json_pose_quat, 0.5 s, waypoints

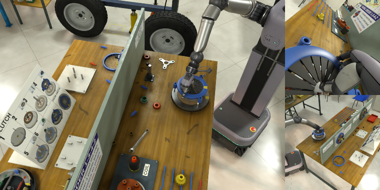R 614 -186 107, 6 12 -99, 99 10 7, 31, tips 17 18 97, 12 85 105, 5 38 53, -8 36 47. Base. Camera 1463 281 1244, -46 -43 -78, -69 73 0
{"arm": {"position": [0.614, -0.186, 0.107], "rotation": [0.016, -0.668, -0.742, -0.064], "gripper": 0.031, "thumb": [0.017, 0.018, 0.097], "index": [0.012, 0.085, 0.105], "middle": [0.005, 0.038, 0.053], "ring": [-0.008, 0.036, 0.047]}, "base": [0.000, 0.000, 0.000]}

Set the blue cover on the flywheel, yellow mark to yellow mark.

{"arm": {"position": [0.611, -0.186, 0.106], "rotation": [0.022, -0.667, -0.742, -0.057], "gripper": 0.016, "thumb": [0.016, 0.026, 0.093], "index": [0.013, 0.058, 0.108]}}
